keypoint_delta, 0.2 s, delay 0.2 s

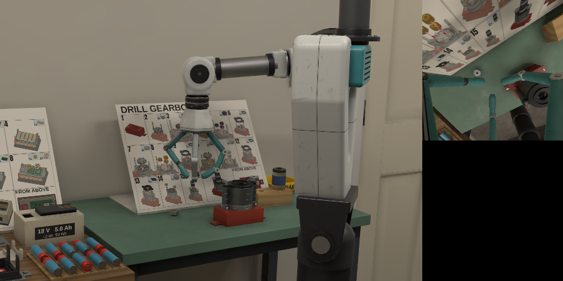R -26 423 1681, 1 100 0, 86 -1 -50, 36, tips 0 -24 168, 21 12 167, -21 12 168. Base. Camera 500, 1 18 98, 100 -4 0

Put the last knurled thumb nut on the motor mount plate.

R457523501490500471505501533t500500500i500500500m501501500
